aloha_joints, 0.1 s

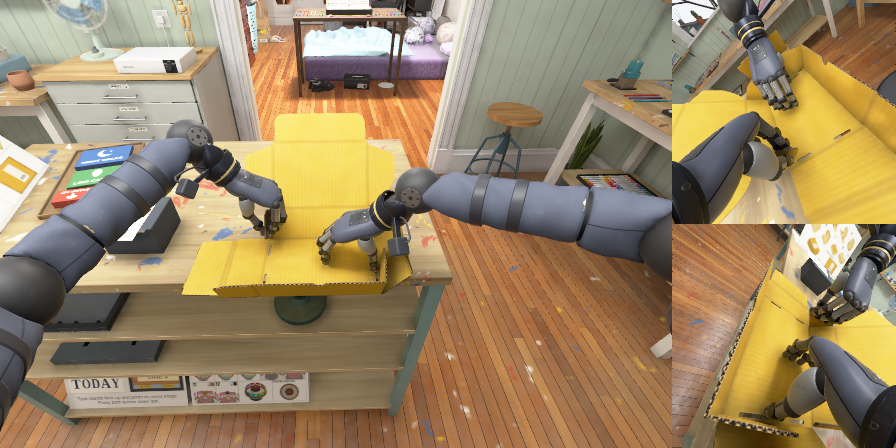R joints 87 33 -99 90 99 -43 -25, 560 -38 17, 8 -2 -100, 24 97 0, 81, tips 14 0 125, 21 95 125, 5 97 125, -13 97 122, -28 98 106. L joints 71 29 -59 64 97 -82 -60, 616 133 56, 1 0 -100, -1 100 0, 0, tips 16 -40 123, 21 -51 125, 7 -52 124, -13 -51 121, -27 -51 109. Torso joints 626. Base. Head -1 42. Camera 130 -2 505, 75 -1 -67, -2 -100 0
[1.237, 0.499, -1.031, 1.123, 1.692, -1.436, -1.048, 0.00, 0.016, -0.040, 0.123, 0.021, -0.051, 0.125, 0.007, -0.052, 0.124, -0.013, -0.051, 0.121, -0.027, -0.051, 0.109, 1.519, 0.569, -1.727, 1.569, 1.720, -0.756, -0.438, 0.85, 0.014, 0.000, 0.125, 0.021, 0.095, 0.125, 0.005, 0.097, 0.125, -0.013, 0.097, 0.122, -0.028, 0.098, 0.106, 0.626, 0.000, 0.000, 0.000, -0.019, 0.731]

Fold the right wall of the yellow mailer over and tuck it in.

[1.184, 0.546, -1.029, 1.213, 1.671, -1.379, -1.033, 0.00, 0.021, -0.078, 0.100, 0.019, -0.029, 0.112, 0.005, -0.042, 0.118, -0.012, -0.047, 0.119, -0.027, -0.049, 0.108, 1.495, 0.563, -1.732, 1.550, 1.723, -0.744, -0.455, 0.69, 0.018, 0.011, 0.125, 0.021, 0.096, 0.125, 0.004, 0.093, 0.126, -0.013, 0.097, 0.122, -0.028, 0.098, 0.106, 0.625, 0.000, 0.000, 0.000, -0.018, 0.731]
